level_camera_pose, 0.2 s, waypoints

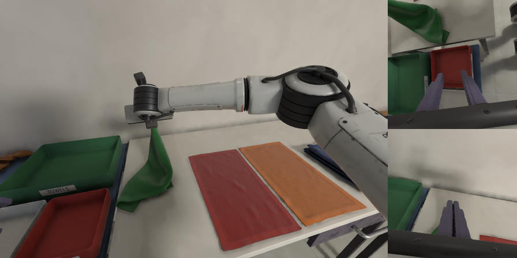R -163 255 534, -25 55 79, 96 0 30, 3. L -369 281 173, 16 88 45, 32 38 -87, 42. Base. Head -17 29. Camera 1312, 0 48 88, 100 0 0
R459564384475555579596500530003 L408570293516588545532538413042 B500500500 E500500

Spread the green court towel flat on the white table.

R459570388475554580595500530000 E501500
